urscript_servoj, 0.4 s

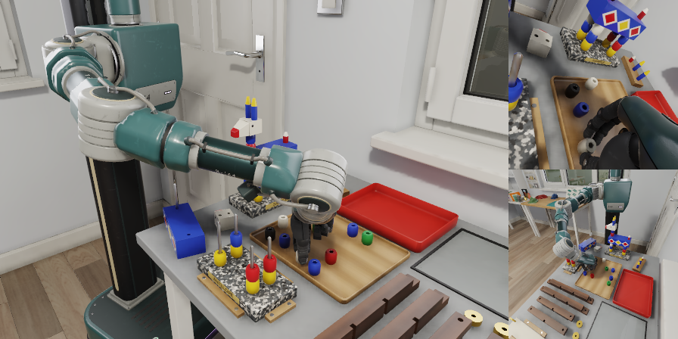R joints 83 26 -96 49 128 -85 -102, 608 -106 28, 1 0 -100, -50 87 0, 16, tips 15 31 124, 24 62 125, 6 61 125, -10 41 65, -22 40 59. Torso joints 565. Camera 876 -627 457, -53 74 -41, 82 58 -1
servoj([1.4499, 0.4493, -1.6764, 0.8570, 2.2343, -1.4764, -1.7802])
rq_move(212)
set_thumb([0.015, 0.031, 0.124])
set_index([0.024, 0.062, 0.125])
set_middle([0.006, 0.061, 0.125])
set_ring([-0.010, 0.041, 0.065])
set_little([-0.022, 0.040, 0.059])
set_torso([0.565])

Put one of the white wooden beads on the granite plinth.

servoj([1.4793, 0.4870, -1.6632, 0.9230, 2.2314, -1.4877, -1.7384])
rq_move(255)
set_thumb([0.016, 0.043, 0.121])
set_index([0.023, 0.055, 0.123])
set_middle([0.006, 0.054, 0.123])
set_ring([-0.010, 0.041, 0.060])
set_little([-0.021, 0.041, 0.055])
